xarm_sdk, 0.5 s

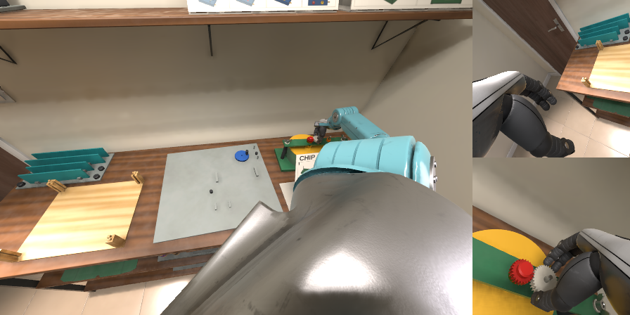R 172 -810 169, 0 0 -100, 48 -88 -1, 43, tips 15 17 125, 24 75 126, 6 75 125. L 412 401 463, 0 0 -100, -97 -26 0, 60, tips 15 -9 125, 23 -84 126, 7 -85 126. Base. Head -49 48. Camera 74 -59 704, 45 -51 -74, -75 -66 0
right.set_servo_cartesian([171.9, -810.5, 169.0, -179.7, 0.1, 28.6])
right.set_gripper_position(380)
right.move_thumb(14.9, 16.6, 124.7)
right.move_index(24.2, 74.5, 125.9)
right.move_middle(6.3, 74.6, 125.4)
left.set_servo_cartesian([411.7, 401.1, 463.4, 180.0, 0.0, -75.1])
left.set_gripper_position(532)
left.move_thumb(15.1, -9.1, 124.5)
left.move_index(23.4, -83.8, 125.5)
left.move_middle(6.5, -84.6, 125.6)
base.move(0.0, 0.0, 0.0)
head.move(-48.6, 47.6)

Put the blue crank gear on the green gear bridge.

right.set_servo_cartesian([182.0, -807.1, 198.3, -179.7, 0.1, 28.1])
right.set_gripper_position(314)
right.move_thumb(15.0, 22.2, 124.2)
right.move_index(23.7, 70.9, 125.4)
right.move_middle(6.3, 72.4, 124.9)
left.set_gripper_position(533)
left.move_thumb(15.2, -9.1, 124.5)
left.move_index(23.4, -83.5, 125.5)
left.move_middle(6.6, -84.8, 125.6)
